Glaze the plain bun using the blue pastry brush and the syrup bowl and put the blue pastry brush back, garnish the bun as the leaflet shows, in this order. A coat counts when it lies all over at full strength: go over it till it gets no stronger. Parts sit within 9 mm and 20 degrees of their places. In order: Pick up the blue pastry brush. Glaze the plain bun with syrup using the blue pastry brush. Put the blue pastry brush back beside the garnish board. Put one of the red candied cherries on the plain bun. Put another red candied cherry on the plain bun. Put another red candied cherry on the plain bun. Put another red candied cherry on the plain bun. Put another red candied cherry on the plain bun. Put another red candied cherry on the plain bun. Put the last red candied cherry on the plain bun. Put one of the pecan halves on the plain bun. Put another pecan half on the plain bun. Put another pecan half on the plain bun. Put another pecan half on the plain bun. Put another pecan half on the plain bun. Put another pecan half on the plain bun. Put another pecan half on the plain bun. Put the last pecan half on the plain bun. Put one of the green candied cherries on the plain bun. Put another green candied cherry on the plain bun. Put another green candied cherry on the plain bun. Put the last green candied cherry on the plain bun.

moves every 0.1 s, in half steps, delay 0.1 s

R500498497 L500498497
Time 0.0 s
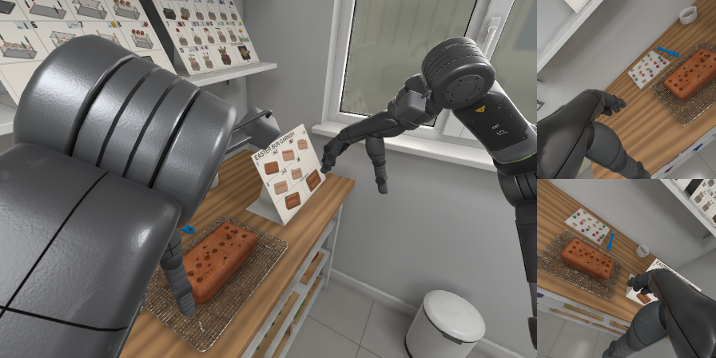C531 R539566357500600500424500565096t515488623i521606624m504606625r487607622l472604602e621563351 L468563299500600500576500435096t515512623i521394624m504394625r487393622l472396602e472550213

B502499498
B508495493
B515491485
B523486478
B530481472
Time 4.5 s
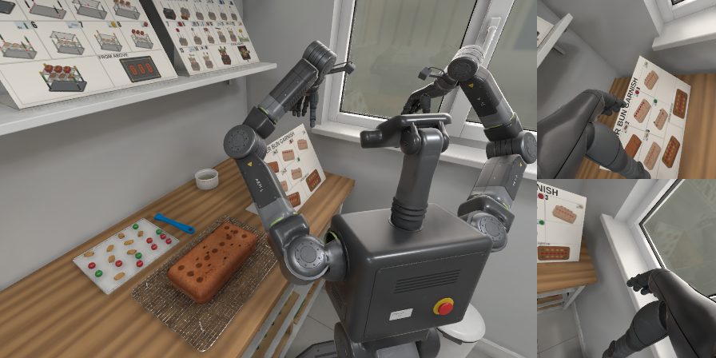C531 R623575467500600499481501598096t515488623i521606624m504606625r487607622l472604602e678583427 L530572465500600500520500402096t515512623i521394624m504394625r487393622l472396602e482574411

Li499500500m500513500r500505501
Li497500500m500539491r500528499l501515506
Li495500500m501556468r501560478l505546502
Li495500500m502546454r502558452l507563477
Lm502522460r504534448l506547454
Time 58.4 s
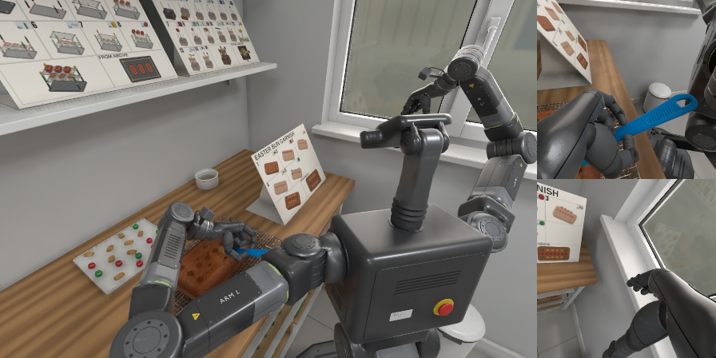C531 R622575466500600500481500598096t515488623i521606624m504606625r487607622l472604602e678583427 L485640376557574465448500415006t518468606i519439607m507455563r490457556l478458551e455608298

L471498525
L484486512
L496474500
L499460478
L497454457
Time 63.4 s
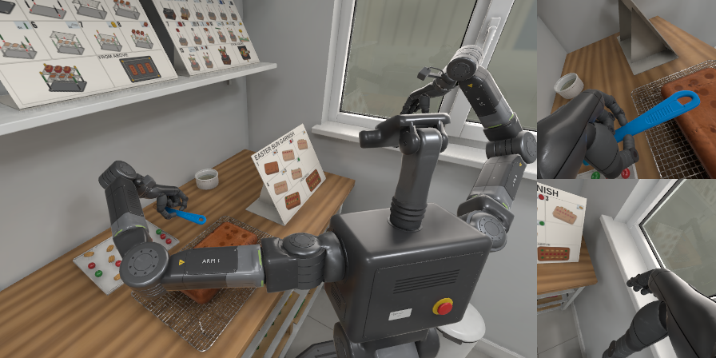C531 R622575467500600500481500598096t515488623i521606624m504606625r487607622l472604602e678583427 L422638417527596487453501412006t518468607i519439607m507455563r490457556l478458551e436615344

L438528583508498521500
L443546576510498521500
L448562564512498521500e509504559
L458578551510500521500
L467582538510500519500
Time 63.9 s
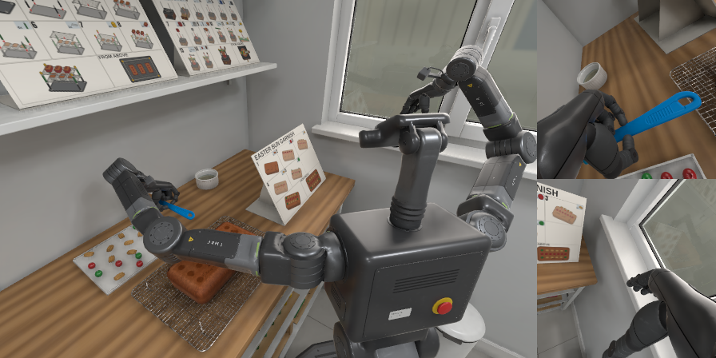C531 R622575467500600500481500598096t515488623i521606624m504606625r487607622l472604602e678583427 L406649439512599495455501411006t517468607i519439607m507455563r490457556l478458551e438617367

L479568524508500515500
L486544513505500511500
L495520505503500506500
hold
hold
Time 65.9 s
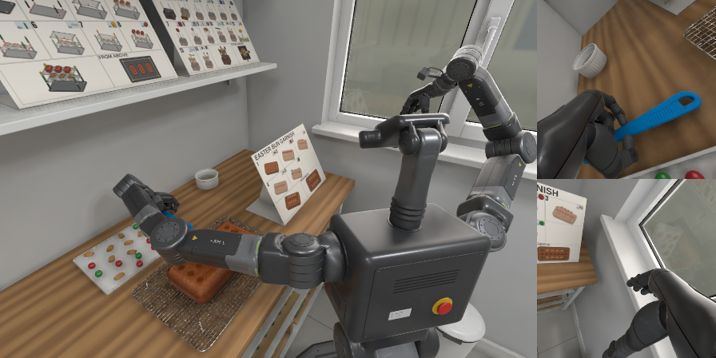C531 R622575467500600500481500598096t515488623i521606624m504606625r487607622l472604602e678583427 L400666445500600500454500411006t517468607i519439607m507455563r490457556l478458551e439623370

L502530498t501490494i500507498
L504520498
L504508498500500500500
hold
hold
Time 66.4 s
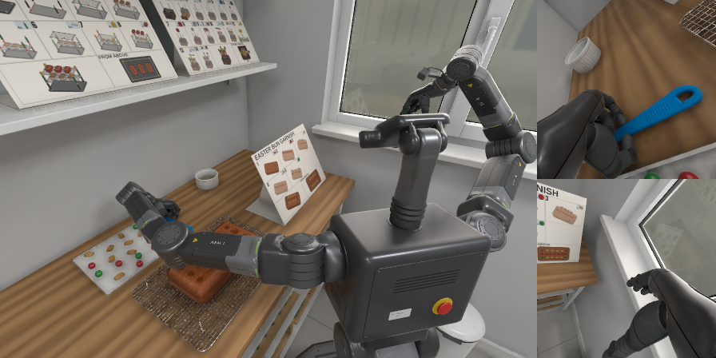C531 R622575467500600500481500598096t515488623i521606624m504606625r487607622l472604602e678583427 L400672445500600500454500411006t517467605i518437608m507455563r490457556l478458551e439625370

Lt502491496i502509496
hold
L502496498
hold
hold
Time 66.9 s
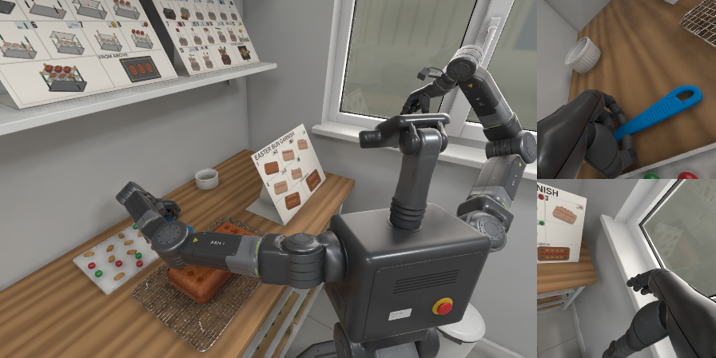C531 R622575467500600500481500598096t515488623i521606624m504606625r487607622l472604602e678583427 L400672445500600500454500411006t517467605i518437609m507455563r490457556l478458551e439625370

hold
Lt501494498i501506498
Lt500499500i500501500
Lt500501500i500499500
Lt500502500i500498500
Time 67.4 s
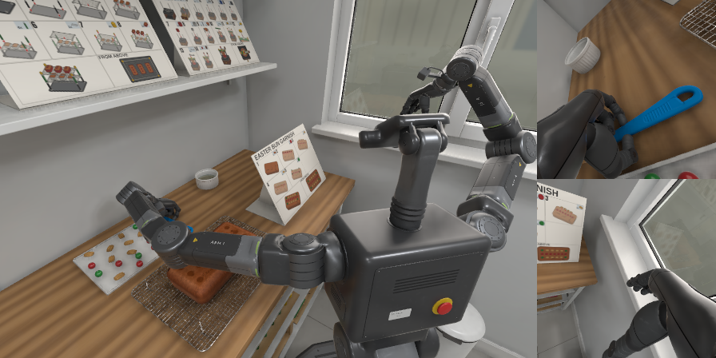C531 R622575467500600500481500598096t515488623i521606624m504606625r487607622l472604602e678583427 L400672445500600500454500411006t517468606i519437609m507455563r490457556l478458551e439625370

Lt500503500i500498499
Lt500503501i500498500
Lt500506500i499494499m500501503r500501502l500501501
Lt500505500i499495499m500501506r500503504l500501503
Lm500500507r500502506l501503504
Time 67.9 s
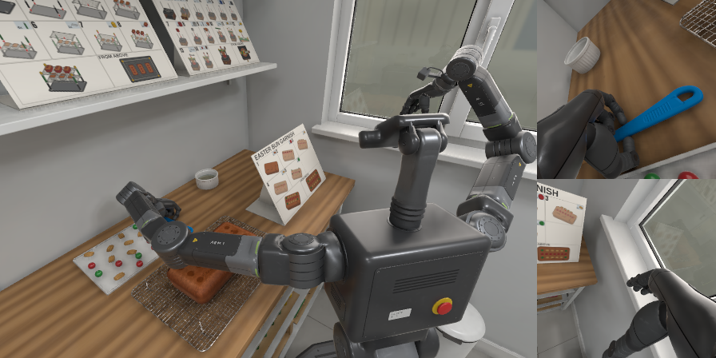C531 R622575467500600500481500598096t515488623i521606624m504606625r487607622l472604602e678583427 L400672445500600500454500411013t517472606i518433608m507455563r490457557l478459551e439625370

Li499500500m500500506r500501503l501501505
L500498498t499502501m500500505r500500502
Lm500501504r500500502l500500502
Lt499503501l500500502
Lr500500502
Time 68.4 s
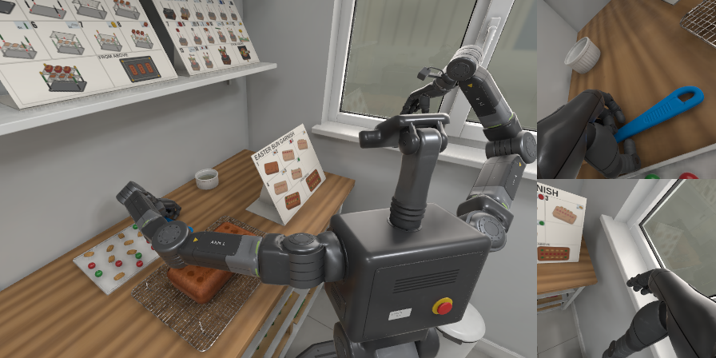C531 R622575467500600500481500598096t515488623i521606624m504606625r487607622l472604602e678583427 L400672445500600500454500411016t517474606i517431608m507456573r490460562l479461557e439625370

Lt499503501r500500502l500500502
Lt499503501r500500502
L496504500500502500500r500500502
L494510503500504500500
L496510504t499503500
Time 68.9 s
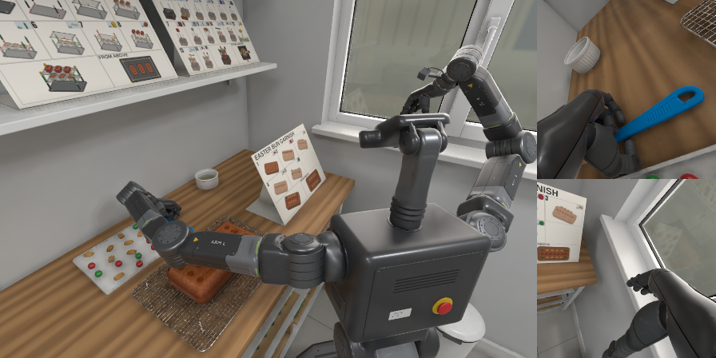C531 R622575467500600500481500598096t515488623i521606624m504606625r487607622l472604602e678583427 L400673446500600500454500411017t517475607i517431608m507457574r490460565l478461559e439625371

L498508500500502500500
Li500498501
Lt498502501
hold
Lt499498501i500503501
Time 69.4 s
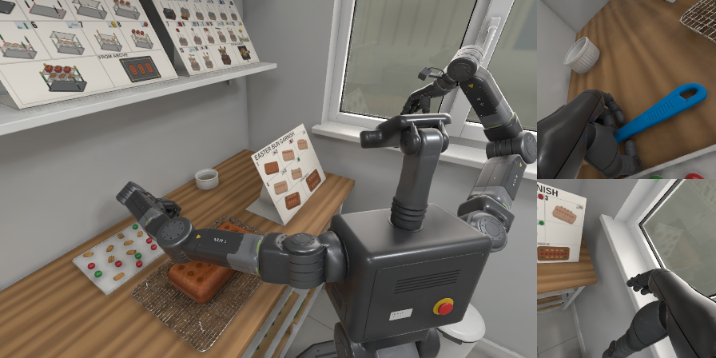C531 R622575467500600500481500598096t515488623i521606624m504606625r487607622l472604602e678583427 L400673446500600500453500412017t518476606i517432607m507457574r490460566l478461559e440625374

Lt500491500i501509501
Lt500489500
Lt500490500i500504501
Lt500499500
Lt500501499i500503499m500500499r500500498l501500499
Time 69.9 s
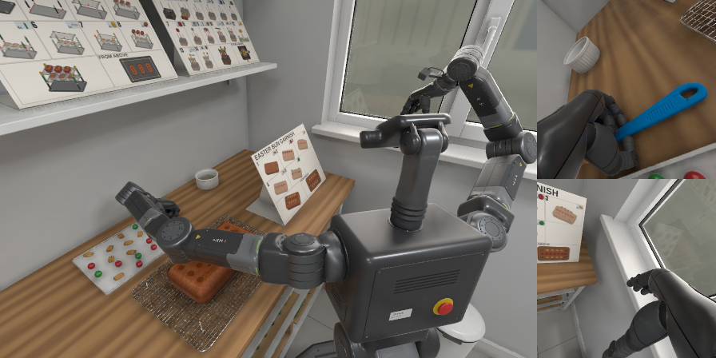C531 R622575467500600500481500598096t515488623i521606624m504606625r487607622l472604602e678583427 L399673446500600500453500412007t517470606i518439607m507457574r490460566l478461559e440625374

Lt500498498i501507497m500500497r500500497l501500497
Lt500495497i501508496
Lt501493498i502509497m500500497r500500497l501500497
Lt501493497m500500497r500500497l501500498
L500504498m500500497l500500498
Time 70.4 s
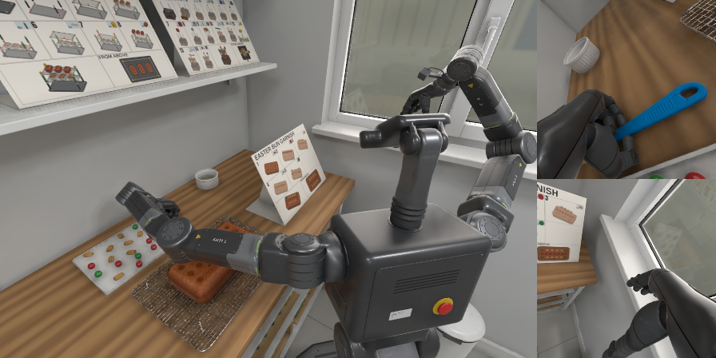C531 R622575467500600500481500598096t515488623i521606624m504606625r487607622l472604602e678583427 L399673446500600500453501412006t518469605i518439606m507457571r490460563l479461556e440625374

L500498496t500494497m500500497r500500497l500500498
L500488496
L500474498i501510496m500500497r500499497l500499498
L502464500
L504468498
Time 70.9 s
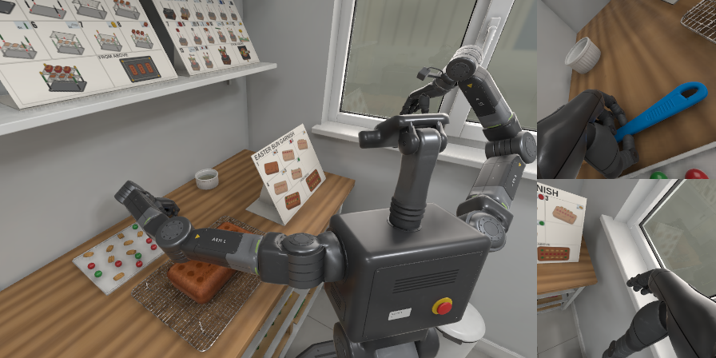C531 R622575467500600500481500598096t515488623i521606624m504606625r487607622l472604602e678583427 L399671446500600500453500412005t518468606i519439608m507457566r490460559l479461553e440624374

L504478498m500499498r499499498l500499499
L502488498
hold
Lm500499499r500498499l500499499
hold
